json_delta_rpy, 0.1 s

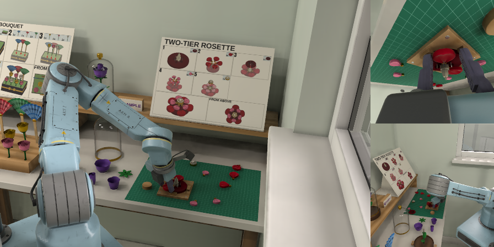R 458 104 32, 29 0 -96, -3 100 -1, 39. Camera -261 -729 775, 61 67 -42, 75 -66 5

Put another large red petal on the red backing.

{"arm": {"position": {"x": -0.1, "y": -0.2, "z": 1.8}}}
